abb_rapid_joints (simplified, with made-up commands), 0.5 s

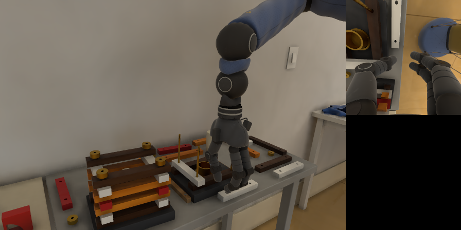R joints 109 37 -118 134 -67 2 19, 529 -151 90, -5 2 -100, -96 28 5, 32, tips 0 -28 177, 15 27 178, -15 27 178. Torso joints 630. Base. Camera 261 379 456, 63 -72 -31, -75 -66 2
MoveAbsJ [108.8,37.4,-118.1,133.7,-67.0,2.1,18.7], v10, fine, tool0;
g_MoveTo 32.4;
Set_thumb [0.0,-28.2,176.6];
Set_index [15.2,26.7,178.3];
Set_middle [-15.2,26.7,178.0];
Set_torso [630.4];
Set_base [0.0,0.0,0.0];

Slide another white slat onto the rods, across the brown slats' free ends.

MoveAbsJ [104.8,37.5,-118.0,132.9,-67.1,-1.6,18.8], v80, fine, tool0;
Set_thumb [0.0,-28.3,176.6];
Set_index [15.2,26.4,178.2];
Set_middle [-15.2,26.8,177.9];
Set_torso [629.4];
